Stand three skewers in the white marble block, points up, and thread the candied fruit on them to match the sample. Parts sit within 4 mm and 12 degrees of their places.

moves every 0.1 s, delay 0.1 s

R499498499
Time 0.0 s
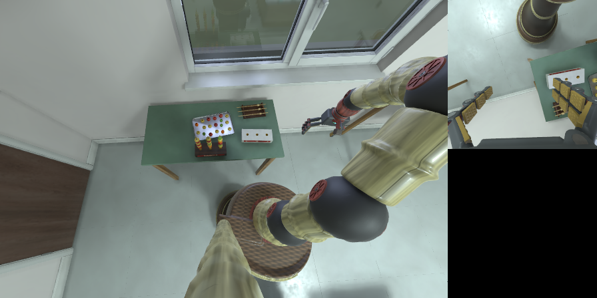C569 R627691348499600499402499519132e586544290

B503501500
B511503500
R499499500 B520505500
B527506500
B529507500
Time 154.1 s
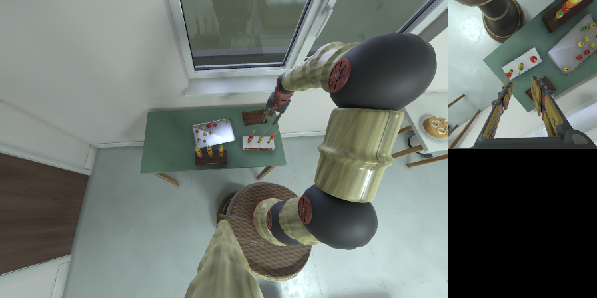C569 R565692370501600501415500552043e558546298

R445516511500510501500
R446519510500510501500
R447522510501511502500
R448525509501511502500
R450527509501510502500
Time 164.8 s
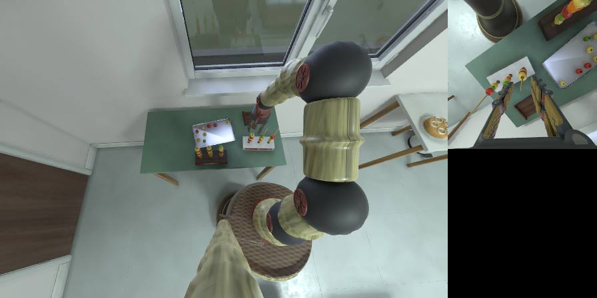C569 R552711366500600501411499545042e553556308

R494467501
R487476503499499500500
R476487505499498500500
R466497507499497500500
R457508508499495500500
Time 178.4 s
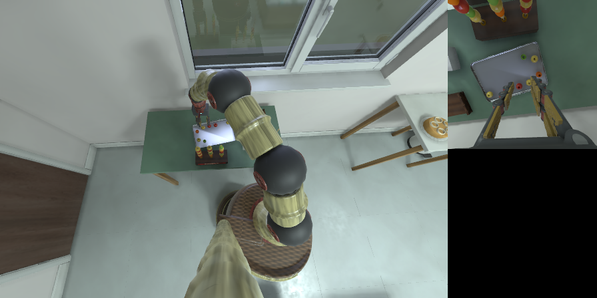C569 R472731388501600500400501505041e509585324

R471533506
R479529504
R488522503
R495517501
R499509499
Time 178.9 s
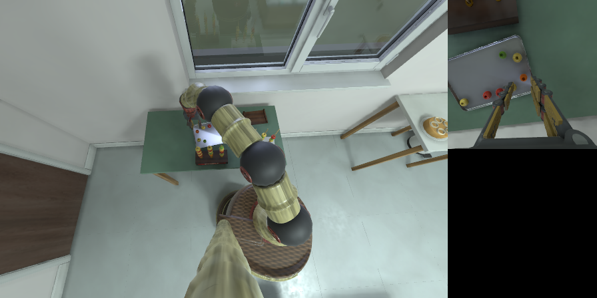C569 R459747390501600499400501505041e500603328

R501504498
hold
R501499499
hold
hold
hold
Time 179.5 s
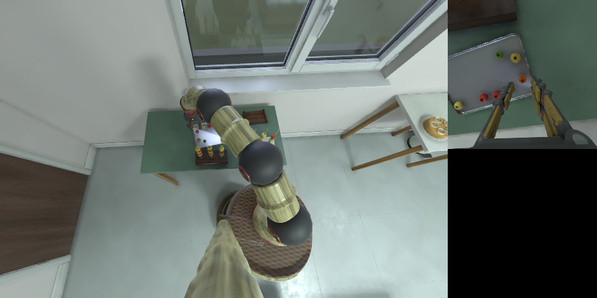C569 R458750391500600500400500505041e499606329

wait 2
R501500499
R501504499
R501511499501501500500
R501518500
R501522499
R501522499
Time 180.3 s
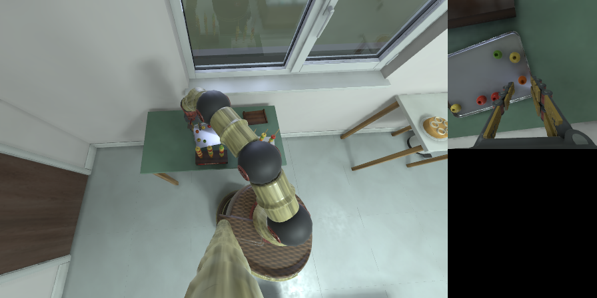C569 R458755391500600500400500506041e498609330

R501517499
R501511499500500500479
R501505499
hold
hold
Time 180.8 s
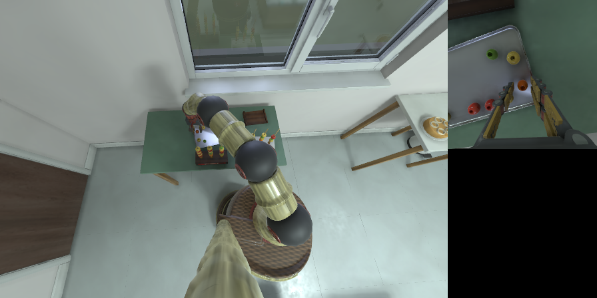C569 R458764391501600500400501506041e498617331

R501500498
hold
hold
hold
R500498499501500501496
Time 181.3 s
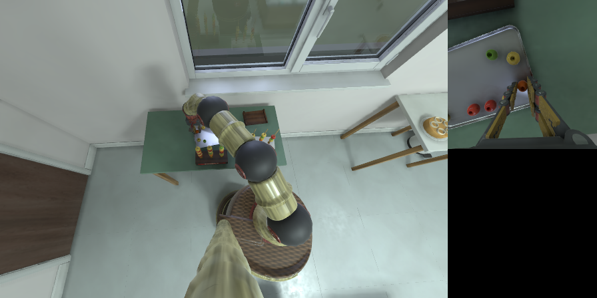C569 R458764391500600500400500506024e498617331

hold
R501498499500500500500
hold
hold
R501495499
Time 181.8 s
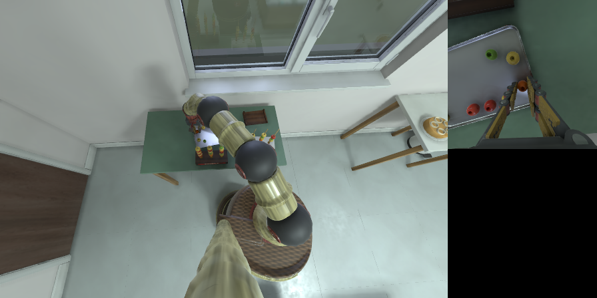C569 R458764391500600500400500506023e498617331

R501490499
R501481499
R504473498
R511466497
R520461495
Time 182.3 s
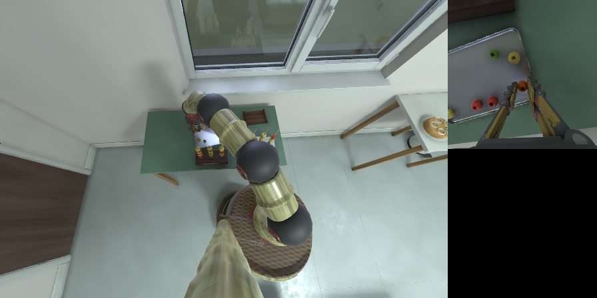C569 R459758391500600501400500506023e499611330

R530458494
R537457493
R543459492
R545461492
R546463491
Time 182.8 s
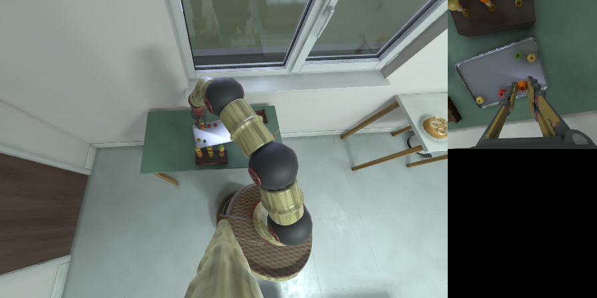C569 R473739388499600501400499506023e509590326

R547465491
R549466491
R550468491
R551469491
R552472490
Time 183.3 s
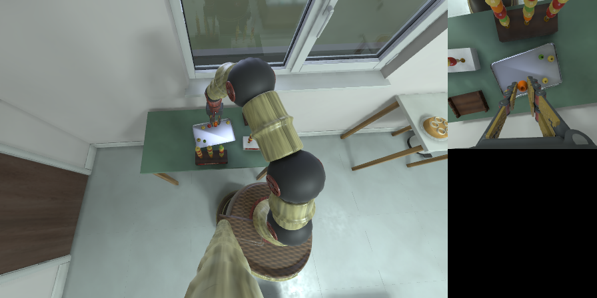C569 R496722384499600501400499506023e523572320

R553474490
R554475490
R554476490
R555478490
R556480489
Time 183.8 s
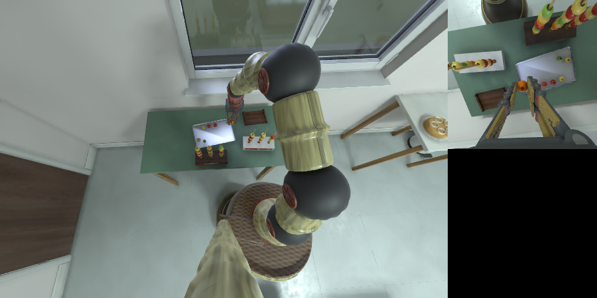C569 R522709379499600501400499506023e538559313

R557481489
R557483489
R557485490
R558488489
R558489489
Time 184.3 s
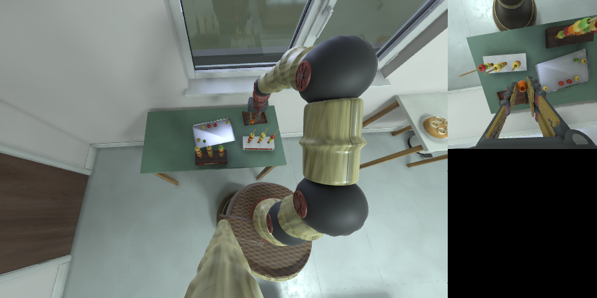C569 R549701374499600501400499506023e552552305

R557491489
R554492490
R547495491
R538497492
R528498494
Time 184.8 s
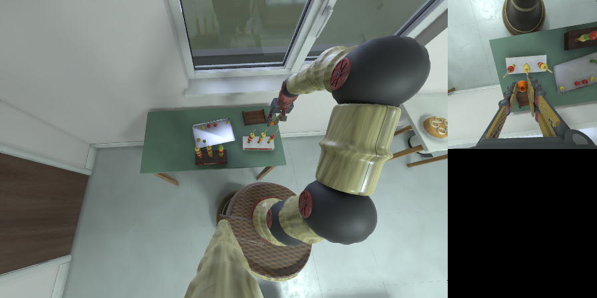C569 R575697369499600500400499506023e564549301

R520498496
R512498498
R506499498500500499500
R503499498
hold
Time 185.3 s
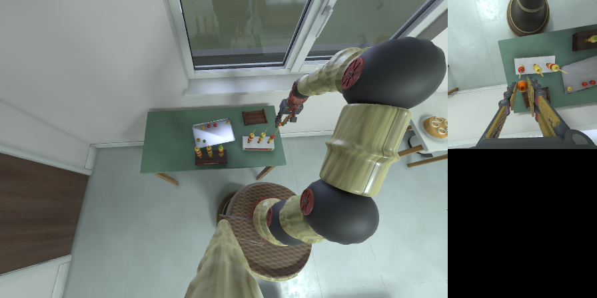C569 R584697367500600500400500506023e568549300

hold
R500498499
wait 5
R502500497
R504501496
R505507494
R505512494
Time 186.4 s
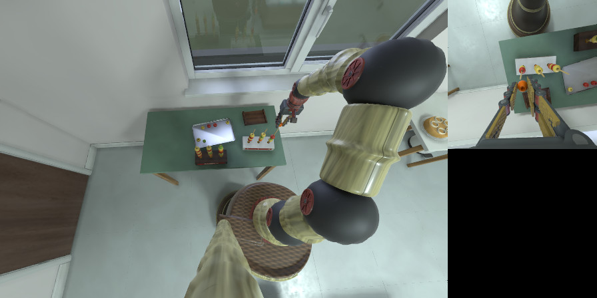C569 R585698367500600500400500506023e568549300

R503516495
R501516498
R500520499
R500525499
R500532498
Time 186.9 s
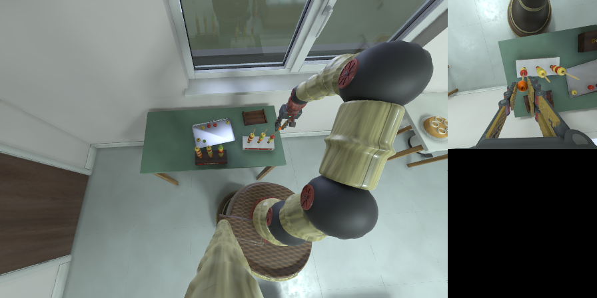C569 R586706366500600500400500506023e570553304

R500536498
R499534497
R500528498
R500519498
R500513498501500500519
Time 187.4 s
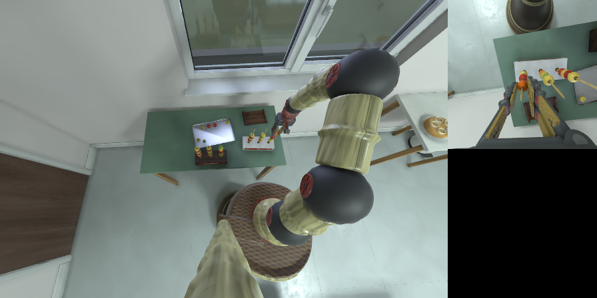C569 R586723365500600500400500506023e572563313

R500506499
R500503498
hold
hold
hold
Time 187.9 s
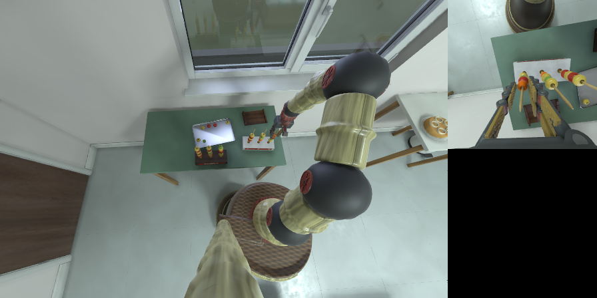C569 R586727365500600500400500506034e573566315

hold
hold
hold
R501495499
R501491499
R501481499
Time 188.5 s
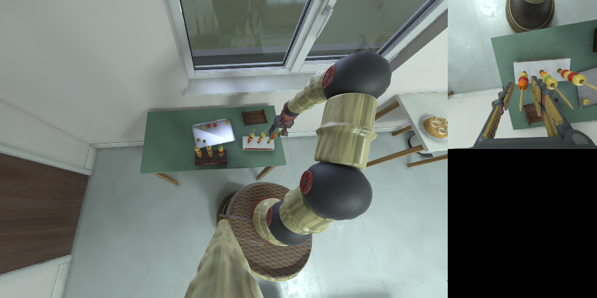C569 R586727365500600500400500506042e573566315

R500471498
R500458499
R500450500
R499450500
R497454501499499500500
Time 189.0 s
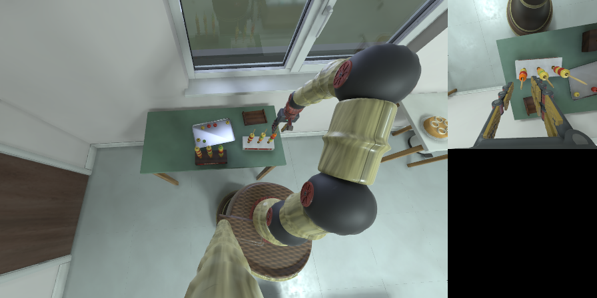C569 R586709365500600501400500506042e570556306

R489462503499497500500
R481468508499496500500
R470477511499494500500
R462483515500491500500
R455492517500486500500
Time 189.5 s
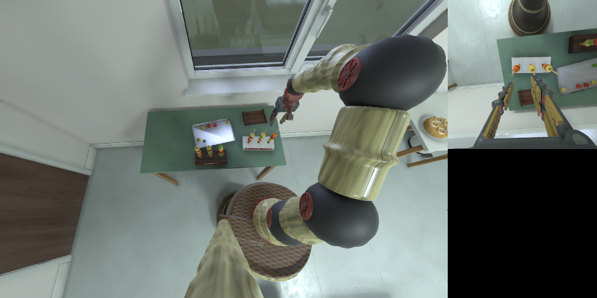C569 R576693369501600500400501499042e564547298

R450500519500483501500
R448508519499481501500
R449512520500480501500
R451516520500480501500
R451519519501480501500
